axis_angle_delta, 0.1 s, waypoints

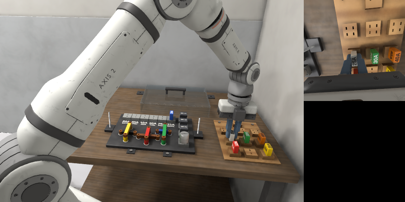R 583 -275 40, 0 0 -100, 36 -93 0, 13. Base. Camera -94 -317 458, 80 42 -43, 47 -88 1

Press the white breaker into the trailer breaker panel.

position: 0.1 1.1 2.8; rotation: 0.54 0.59 0.60 0.3; gripper: 0.0
base: 0.0 0.0 0.0
